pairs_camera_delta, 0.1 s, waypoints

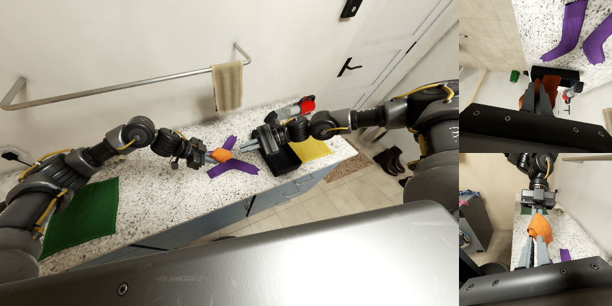R 53 -16 590, -92 33 19, -27 -92 29, 7. L -60 30 626, 69 30 65, -18 -81 56, 6. Base. Head -10 55. Camera 1039, 0 -57 -82

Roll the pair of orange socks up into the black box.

R: position x=-1 y=+0 z=+0 rotation rx=+0.8 ry=-0.2 rz=-0.1 grip=+1 | L: position x=+0 y=+0 z=+0 rotation rx=-0.1 ry=+0.4 rz=+0.1 grip=-6 | base forward=+0 left=+0 turn_left=-1.2 | head pan=+0.2 tilt=-0.6
